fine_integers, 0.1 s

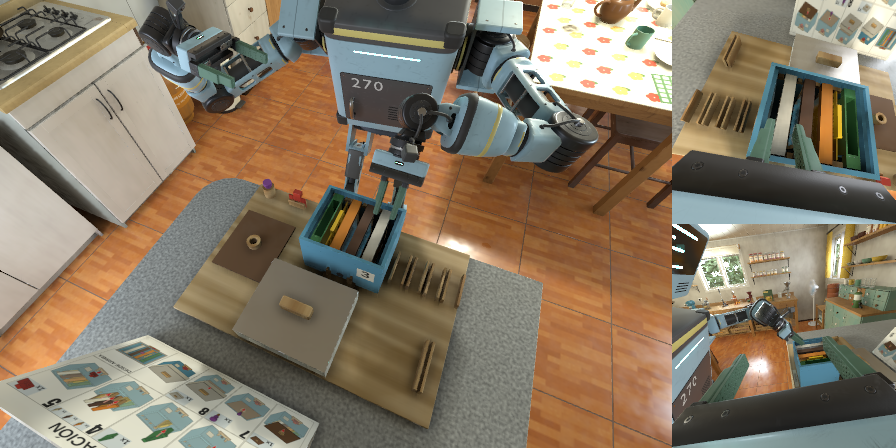R 409 -244 362, 19 97 -13, 98 -17 11, 103. L 537 89 162, 66 -9 -74, -13 -99 0, 26. Base. Camera 958 111 743, -52 -17 -84, -28 96 -2
40920,-24413,36234,-14066,-12946,-13443,10300,53670,8874,16220,28821,-1936,11041,2579,0,0,0

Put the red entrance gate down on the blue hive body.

42366,-23538,33852,-15852,-12476,-12868,9790,52631,10492,19520,28826,-1927,11043,2579,0,0,0
